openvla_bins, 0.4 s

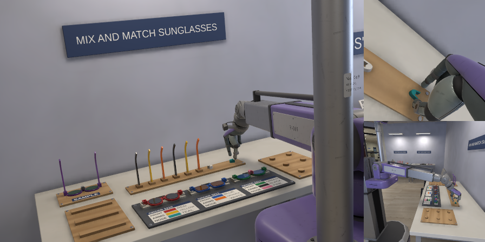R 208 137 1537, 11 97 21, -37 -16 92, 10, tips 15 27 122, 15 68 123, 6 36 87, -8 31 78, -18 32 70. Base. Camera 534, -10 -97 -22

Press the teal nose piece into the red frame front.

128 140 132 130 123 129 30 128 128 128 128 128 128 128 128 128 128 128 128 128 128 128 128 128 128
